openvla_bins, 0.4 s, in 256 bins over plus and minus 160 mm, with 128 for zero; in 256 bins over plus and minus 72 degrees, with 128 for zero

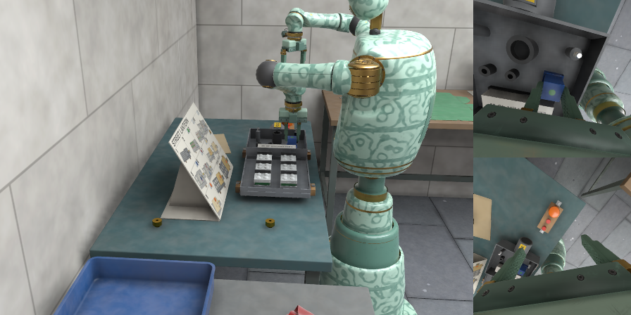R 254 -410 2220, -1 92 39, 77 -24 59, 110. L 224 -79 1994, 0 93 38, 100 3 -9, 35. Base. Camera 792, 0 -92 -39

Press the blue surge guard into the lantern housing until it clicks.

128 128 128 128 128 128 255 127 138 132 128 128 128 0 128 128 128
